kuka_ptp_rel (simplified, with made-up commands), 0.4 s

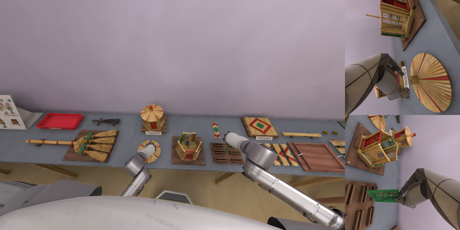R joints 0 57 -44 130 -1 -49 3, 486 -286 231, 49 -34 -80, 55 83 -2, 0, tips 17 40 135, 19 58 136, 7 48 68, -11 46 61. L joints -23 12 -27 106 -25 -29 -27, 437 231 80, 55 45 -71, -63 78 1, 23, tips 14 -23 134, 16 -79 135, 7 -47 80, -11 -43 72. Torso joints 943. Base. Camera 128 9 856, 62 9 -78, 14 -99 0

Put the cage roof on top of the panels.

R: PTP_REL {A1 10.52, A2 6.55, A3 -8.10, A4 0.24, A5 13.73, A6 10.12, A7 -10.20}
R: GRIP(0.1)
L: GRIP(23.2)
